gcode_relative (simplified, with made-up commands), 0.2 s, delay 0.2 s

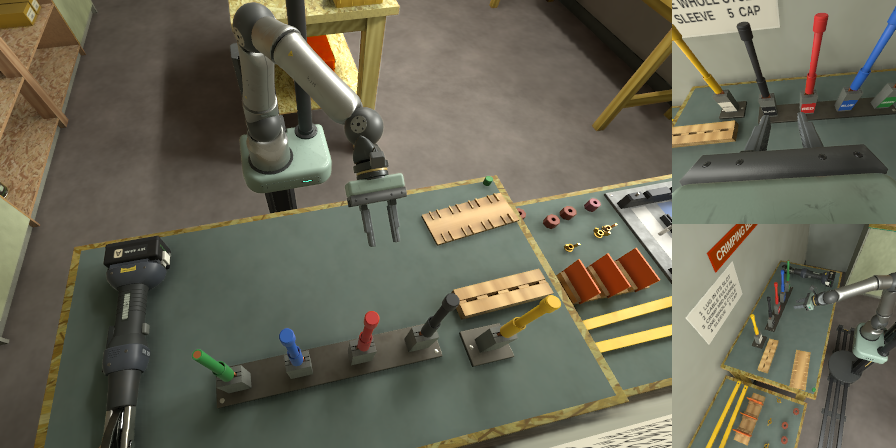R 644 209 1330, 85 0 -53, 0 -100 0, 39. Base. Camera 958 38 1938, -51 12 -85, 21 98 1

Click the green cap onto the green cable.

G91 G1 X-22.7 Y38.6 Z-16.4
